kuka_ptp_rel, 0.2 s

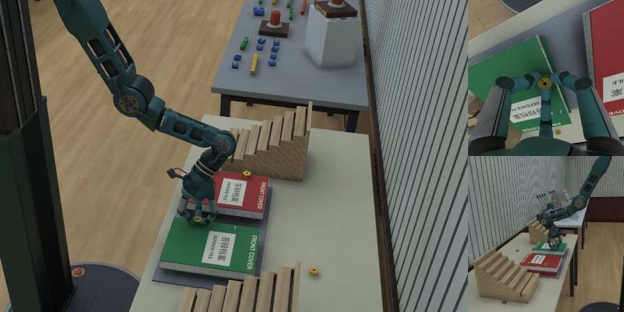R joints 0 21 52 -25 -104 -38, 422 -45 819, 0 -1 -100, 77 63 0, 19, tips 0 -19 152, 14 8 152, -15 9 152. Torso joints 832. Base. Camera 655 -1265 1900, -10 82 -57, 99 16 6

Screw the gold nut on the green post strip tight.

PTP_REL {A1 3.98, A2 3.52, A3 -6.14, A4 13.53, A5 -3.09, A6 21.21}
GRIP(3.8)
SET_thumb({thumb_x 0.0, thumb_y -1.2, thumb_z 0.2})
SET_index({index_x 2.1, index_y 1.1, index_z 1.1})
SET_middle({middle_x -2.1, middle_y 0.6, middle_z 1.1})
